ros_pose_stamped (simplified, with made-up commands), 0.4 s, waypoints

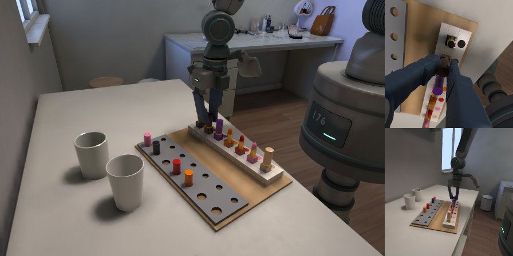R 479 -119 78, -1 1 -100, -96 -29 0, 18. Base. Camera 765 482 419, -31 -81 -50, -94 34 3
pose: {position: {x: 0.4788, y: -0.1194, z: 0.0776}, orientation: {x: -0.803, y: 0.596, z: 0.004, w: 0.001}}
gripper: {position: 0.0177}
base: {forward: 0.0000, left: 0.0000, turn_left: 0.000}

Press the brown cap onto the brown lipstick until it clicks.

pose: {position: {x: 0.4777, y: -0.1194, z: 0.0820}, orientation: {x: -0.803, y: 0.596, z: 0.001, w: 0.001}}
gripper: {position: 0.0000}
